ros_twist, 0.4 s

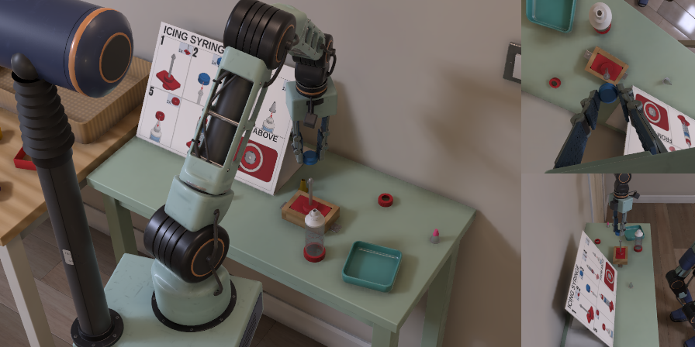R 511 -84 971, 7 3 -100, -48 88 0, 33. Base. Camera -867 -442 2191, 70 24 -67, 29 -95 -3

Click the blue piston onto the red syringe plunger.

twist: {linear: {x: -0.011, y: -0.006, z: -0.028}, angular: {x: 0.00, y: 0.00, z: 0.00}}
gripper: {position: 0.000}
cmd_vel: {linear: {x: 0.000, y: 0.000}, angular: {z: 0.000}}
